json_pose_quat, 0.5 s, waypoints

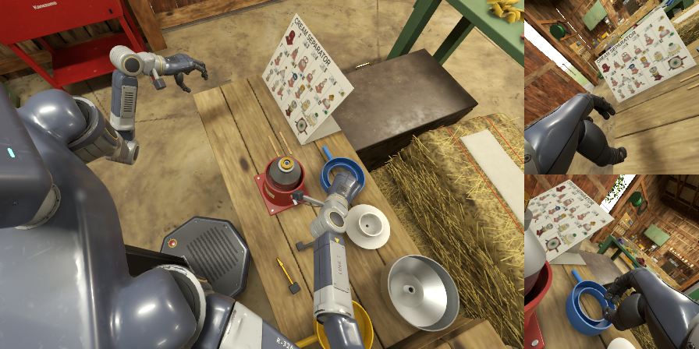R 586 -186 141, 36 13 -92, 86 34 39, 10, tips 15 35 123, 23 60 125, 6 61 125, -10 40 65, -21 39 59. L 423 397 218, 26 0 -96, -96 0 -26, 60, tips 15 -9 124, 23 -84 126, 7 -84 125, -10 -40 66, -21 -39 59. Base. Camera 229 -263 864, 23 32 -92, 80 -60 -1
{"right": {"position": [0.586, -0.186, 0.141], "rotation": [0.114, 0.554, 0.809, 0.161], "gripper": 0.010, "thumb": [0.015, 0.035, 0.123], "index": [0.023, 0.060, 0.125], "middle": [0.006, 0.061, 0.125], "ring": [-0.010, 0.040, 0.065], "little": [-0.021, 0.039, 0.059]}, "left": {"position": [0.423, 0.397, 0.218], "rotation": [0.094, -0.702, 0.700, -0.094], "gripper": 0.060, "thumb": [0.015, -0.009, 0.124], "index": [0.023, -0.084, 0.126], "middle": [0.007, -0.084, 0.125], "ring": [-0.010, -0.040, 0.066], "little": [-0.021, -0.039, 0.059]}, "base": [0.000, 0.000, 0.000]}

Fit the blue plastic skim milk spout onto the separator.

{"right": {"position": [0.608, -0.214, 0.073], "rotation": [0.110, 0.449, 0.862, 0.210], "gripper": 0.014, "thumb": [0.015, 0.032, 0.124], "index": [0.023, 0.062, 0.126], "middle": [0.006, 0.062, 0.125], "ring": [-0.010, 0.040, 0.066], "little": [-0.021, 0.039, 0.060]}, "left": {"position": [0.422, 0.398, 0.218], "rotation": [0.094, -0.702, 0.699, -0.094], "index": [0.023, -0.085, 0.126], "middle": [0.006, -0.084, 0.125]}}
